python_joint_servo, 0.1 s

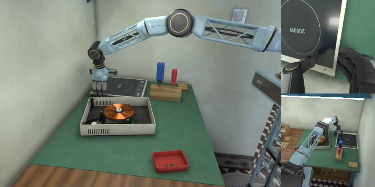R joints 23 78 10 40 -29 62 -93, 927 -385 36, -3 -28 -96, 7 96 -28, 60, tips 0 -42 176, 30 41 178, 0 41 179, -30 41 178. Torso joints 563. Base. Camera 685 741 557, 0 -90 -43, -100 -2 4
arm.servo_j([0.397, 1.353, 0.179, 0.690, -0.513, 1.081, -1.615])
arm.gripper.move(0.060)
arm.move_thumb(0.000, -0.042, 0.176)
arm.move_index(0.030, 0.041, 0.178)
arm.move_middle(0.000, 0.041, 0.179)
arm.move_ring(-0.030, 0.041, 0.178)
torso.move(0.563)
base.move(0.000, 0.000, 0.000)

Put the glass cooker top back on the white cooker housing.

arm.servo_j([0.401, 1.355, 0.179, 0.687, -0.514, 1.080, -1.620])
arm.gripper.move(0.059)
arm.move_thumb(0.000, -0.043, 0.176)
arm.move_index(0.030, 0.040, 0.178)
arm.move_middle(0.000, 0.040, 0.178)
arm.move_ring(-0.030, 0.040, 0.178)
